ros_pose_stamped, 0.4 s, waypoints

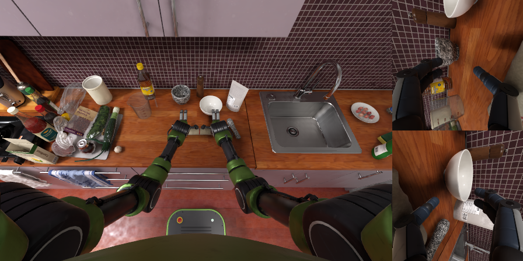R 689 -113 962, 91 0 -41, 41 0 91, 66, tips 0 -44 145, 12 39 147, -12 39 147. L 686 71 966, 91 0 -40, -40 -1 -91, 58, tips 0 39 145, 12 -36 147, -12 -36 146. Base. Head 0 60. Camera 101 0 1828, 50 0 -87, 0 -100 0
right_pose: {position: {x: 0.6888, y: -0.1134, z: 0.9625}, orientation: {x: 0.593, y: 0.594, z: 0.383, w: 0.385}}
right_gripper: {position: 0.0661}
right_thumb: {thumb_x: 0.0000, thumb_y: -0.0442, thumb_z: 0.1449}
right_index: {index_x: 0.0115, index_y: 0.0391, index_z: 0.1468}
right_middle: {middle_x: -0.0115, middle_y: 0.0389, middle_z: 0.1469}
left_pose: {position: {x: 0.6865, y: 0.0711, z: 0.9656}, orientation: {x: -0.594, y: 0.591, z: -0.387, w: 0.384}}
left_gripper: {position: 0.0576}
left_thumb: {thumb_x: 0.0000, thumb_y: 0.0390, thumb_z: 0.1452}
left_index: {index_x: 0.0115, index_y: -0.0356, index_z: 0.1466}
left_middle: {middle_x: -0.0115, middle_y: -0.0359, middle_z: 0.1462}
base: {forward: 0.0000, left: 0.0000, turn_left: 0.000}
head: {pan: -0.001, tilt: 1.050}

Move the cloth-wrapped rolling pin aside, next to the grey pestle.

right_pose: {position: {x: 0.6744, y: -0.1031, z: 0.9759}, orientation: {x: 0.606, y: 0.609, z: 0.364, w: 0.360}}
right_gripper: {position: 0.0648}
right_thumb: {thumb_x: 0.0000, thumb_y: -0.0419, thumb_z: 0.1451}
right_index: {index_x: 0.0115, index_y: 0.0400, index_z: 0.1468}
right_middle: {middle_x: -0.0115, middle_y: 0.0398, middle_z: 0.1469}
left_pose: {position: {x: 0.6510, y: 0.1009, z: 0.9871}, orientation: {x: -0.642, y: 0.548, z: -0.426, w: 0.326}}
left_gripper: {position: 0.0566}
left_thumb: {thumb_x: 0.0000, thumb_y: 0.0380, thumb_z: 0.1452}
left_index: {index_x: 0.0115, index_y: -0.0363, index_z: 0.1467}
left_middle: {middle_x: -0.0115, middle_y: -0.0364, middle_z: 0.1463}
head: {pan: 0.001, tilt: 1.049}
